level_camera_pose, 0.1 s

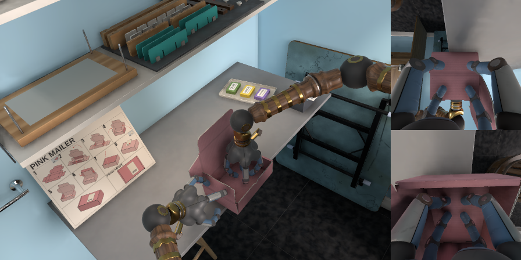R 65 1019 830, 0 100 0, 5 0 -100, 41, tips 0 -30 179, 30 0 179, -1 30 179, -30 0 179. L -65 947 673, 53 58 62, -80 58 14, 79, tips 0 50 179, 50 0 179, 0 -49 179, -50 0 179. Base. Camera 1940, -9 67 74, 99 13 0
R516755457500600500505500400041t500500500i500500500m500500500r500500500 L484737418553558562420558514079t500500500i500500500m500500500r500500500 B500500500

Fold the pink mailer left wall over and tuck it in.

R517757457500600500505500400046t500498502i503500502m499504502r497500502 L488737423551561561418556512080t500500501m499500500
